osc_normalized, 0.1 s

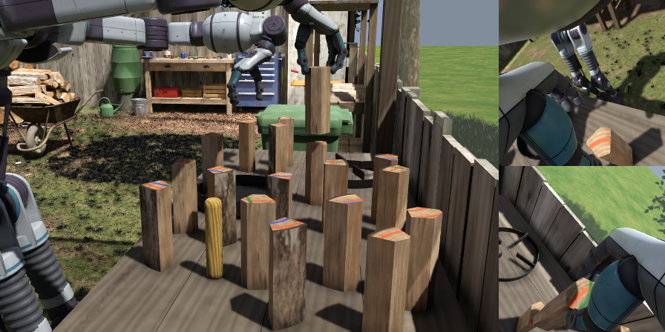R 784 119 1244, 2 -2 -100, 97 25 1, 50, tips 22 22 153, 30 90 154, 6 94 155. L 596 503 1116, 0 0 -100, 79 61 0, 91, tips 22 -2 153, 30 -113 154, 6 -114 154. Base. Camera 563 -1286 1344, 2 97 -26, 100 -2 -1

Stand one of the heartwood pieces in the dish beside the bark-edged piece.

[-0.164, 0.034, -0.007, -0.002, 0.003, 0.200, 0.41, 0.000, 0.000, 0.000, 0.000, 0.000, 0.000, 0.000, 0.000, 0.000, 0.000, 0.000, 0.000, 0.000, 0.000, 0.000, -0.53, 0.000, 0.000, 0.000, 0.000, 0.000, 0.000, 0.000, 0.000, 0.000, 0.000, 0.000, 0.000]
